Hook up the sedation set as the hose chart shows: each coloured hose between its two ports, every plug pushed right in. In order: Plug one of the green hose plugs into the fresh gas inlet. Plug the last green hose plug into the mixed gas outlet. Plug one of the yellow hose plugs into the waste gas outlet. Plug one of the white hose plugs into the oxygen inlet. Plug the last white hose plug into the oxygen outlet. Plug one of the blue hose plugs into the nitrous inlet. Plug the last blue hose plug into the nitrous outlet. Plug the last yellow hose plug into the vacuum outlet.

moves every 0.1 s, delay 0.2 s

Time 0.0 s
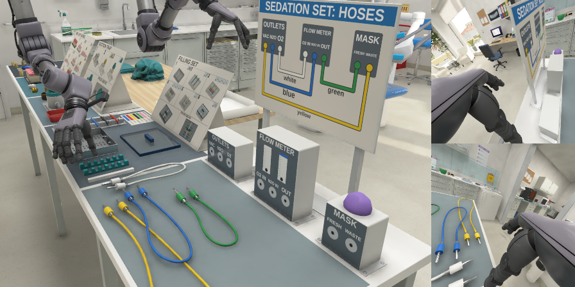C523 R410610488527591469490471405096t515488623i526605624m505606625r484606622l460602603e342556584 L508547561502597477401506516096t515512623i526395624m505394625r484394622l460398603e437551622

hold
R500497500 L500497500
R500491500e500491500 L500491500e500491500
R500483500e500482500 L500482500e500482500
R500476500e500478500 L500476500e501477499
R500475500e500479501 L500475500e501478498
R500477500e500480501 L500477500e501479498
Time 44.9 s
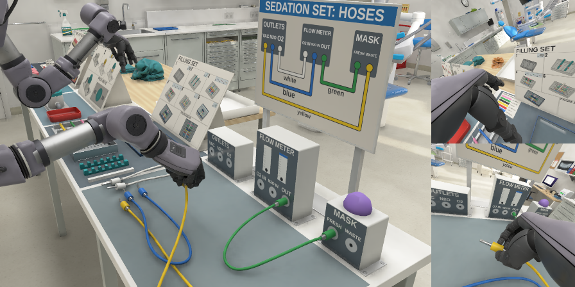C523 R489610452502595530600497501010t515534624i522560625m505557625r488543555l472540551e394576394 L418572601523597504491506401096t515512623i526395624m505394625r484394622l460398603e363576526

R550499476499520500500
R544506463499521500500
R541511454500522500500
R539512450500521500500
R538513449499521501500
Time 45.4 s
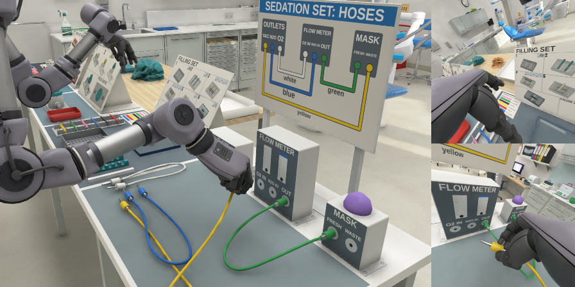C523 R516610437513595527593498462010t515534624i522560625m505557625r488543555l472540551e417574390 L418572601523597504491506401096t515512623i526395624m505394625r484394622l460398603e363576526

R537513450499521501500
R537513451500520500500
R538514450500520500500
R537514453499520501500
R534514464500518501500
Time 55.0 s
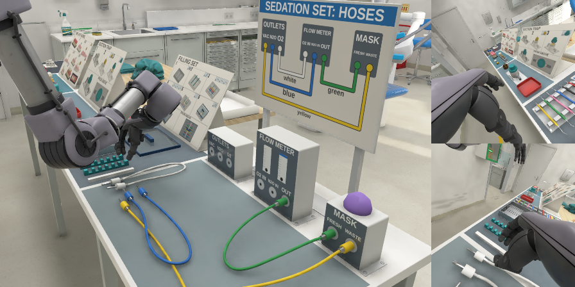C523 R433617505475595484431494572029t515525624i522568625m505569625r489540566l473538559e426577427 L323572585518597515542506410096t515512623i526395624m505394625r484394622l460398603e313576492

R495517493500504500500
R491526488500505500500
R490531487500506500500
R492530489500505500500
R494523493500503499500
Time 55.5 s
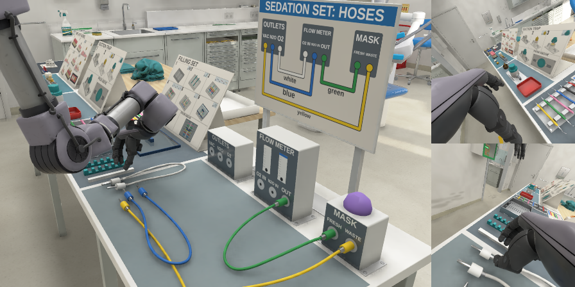C523 R430628501473595485436494577029t515525624i522568625m505569625r489540566l473538559e422578421 L323572585518597515542506410096t515512623i526395624m505394625r484394622l460398603e313576492

R496515497
R497510498
R499505499
hold
Rt500502500i500499500
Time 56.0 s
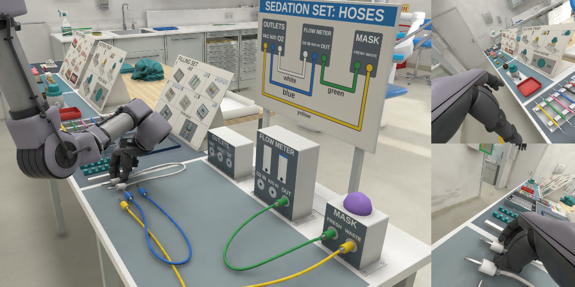C523 R428635499474595486438494578028t515525624i522568625m505568625r489540566l473538559e418579420 L323572585518597515542506410096t515512623i526395624m505394625r484394622l460398603e313576492

Rt500508499i500496500m500497500r500500498l500500498
Rt501513497i499493499m500494499r500500497
R500501499t502520494i499490497m500490497l500500497
Rt502517494i499490497m500490497r500500497
Rt501510497m500495499r500500497l500500498
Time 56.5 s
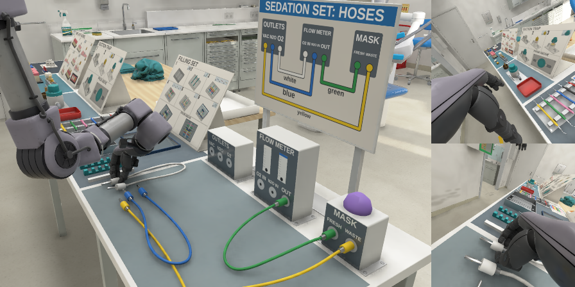C523 R428635499474596486438494578013t516536622i522564625m505563623r489540563l473538557e418579420 L323572585518597515542506410096t515512623i526395624m505394625r484394622l460398603e313576492

Rt501506499i499493498m500498500l500500498
Rr500500497l500500498
Rt501509498i499492499m500497500l500501498
Rt501510497i499492498r500501497l500501498
Rt501511497l500501498
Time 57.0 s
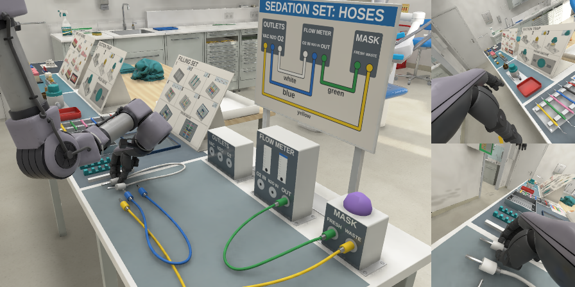C523 R428635499474595486438494578012t515535623i522563625m505561624r489540559l473538554e418579420 L323572585518597515542506410096t515512623i526395624m505394625r484394622l460398603e313576492

Rt502514495i499490497m500495498r500501498l500501498
Rt502517494i499489497m500494498r500501499
Rr500501499l500501499
Rt502518494i499487496m500493498r500501499
Rm500492497
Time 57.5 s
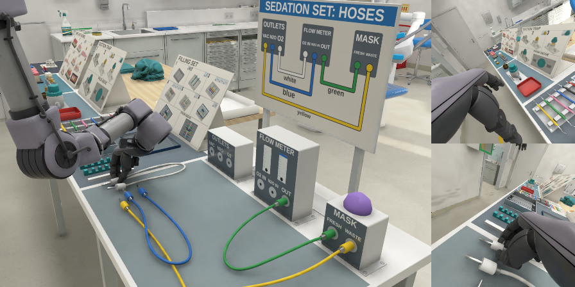C523 R428635499474595486438494578011t515536623i522563625m505561624r488542556l472540551e418579420 L323572585518597515542506410096t515512623i526395624m505394625r484394622l460398603e313576492

hold
hold
hold
R501496500500501500500
R502488501500503500500
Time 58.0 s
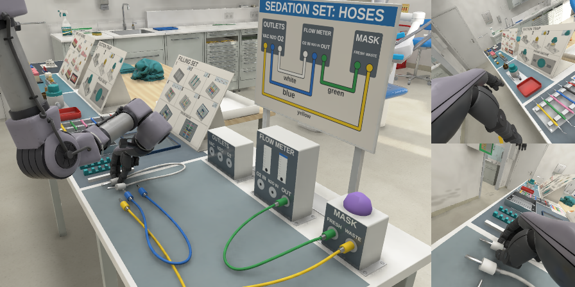C523 R428635499474595486438494578010t515536623i522562625m505560624r488543556l472540551e418579420 L323572585518597515542506410096t515512623i526395624m505394625r484394622l460398603e313576492

R505478502500505500500t502515494i499489496m500495498
R510471504500507500500t502512496i499491497m500496499
R521471505499514500500
R533477505498521499500t502514495
R545483505497527499500t502516494i499490496m500494497
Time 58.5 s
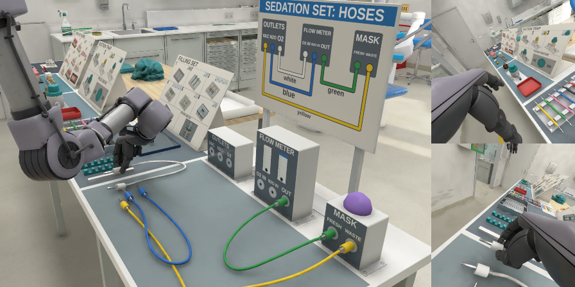C523 R433624501472596489449495586011t515535623i522562625m505560625r488543556l472540551e424578415 L323572585518597515542506410096t515512623i526395624m505394625r484394622l460398603e313576492

R554487506497532499500t502514495i499491497m500495498
R556489506497533499500t503516494i499490496m500494497
R557490506497534500500t503518493i499489496m500493497
R556491506497533500500t503519492i499488496
R555491505497534500500t503520492i499487496m500492497
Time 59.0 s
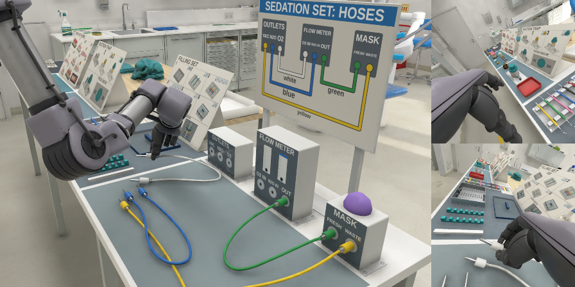C523 R461616504470595500504501600011t515535623i522562625m505560624r488543556l472540551e439571408 L323572585518597515542506410096t515512623i526395624m505394625r484394622l460398603e313576492

R547493499497534500500
R538497491497534500500
R527501482497535500500
R518504475498535500500
R513506472499534501500
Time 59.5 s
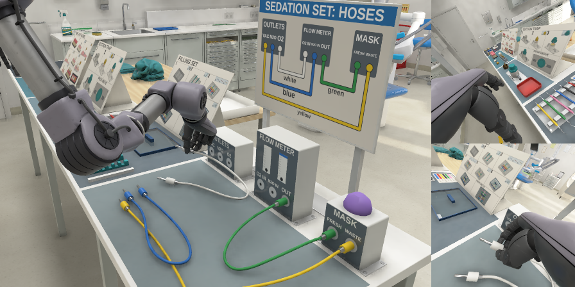C523 R484613502472595513563507578010t515536623i522562625m505560625r488543556l472540551e444568404 L323572585518597515542506410096t515512623i526395624m505394625r484394622l460398603e313576492

R513506471499534501500
R513505472498534501500
R512506472498535501500
R512506472499534501500
R512506471499535502500
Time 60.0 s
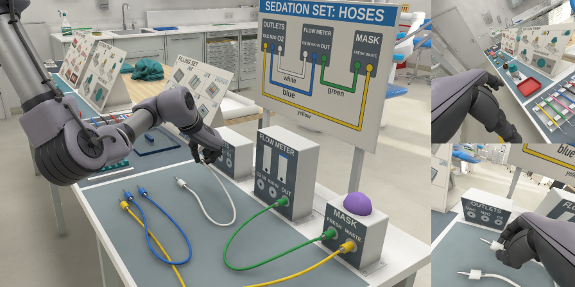C523 R492615488483595526596510525010t515536623i522562625m505560625r488543556l472540551e439568396 L323572585518597515542506410096t515512623i526395624m505394625r484394622l460398603e313576492

R513506471499535502500
R512506472499534502500
R512506472499534502500
R512506472500534502500
R512506473500534501500
